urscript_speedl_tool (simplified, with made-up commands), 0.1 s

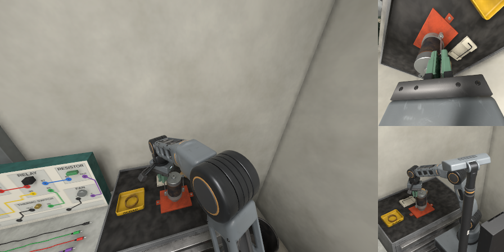R -121 495 424, 0 100 -1, -90 1 44, 7. Base. Camera 673, 0 46 89, 100 0 0

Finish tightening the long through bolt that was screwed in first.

speedl(in_tool([0.000, 0.000, 0.000, -0.01, 0.02, 2.09]), a=5)
rq_move(255)
set_base([0.000, 0.000, 0.00])
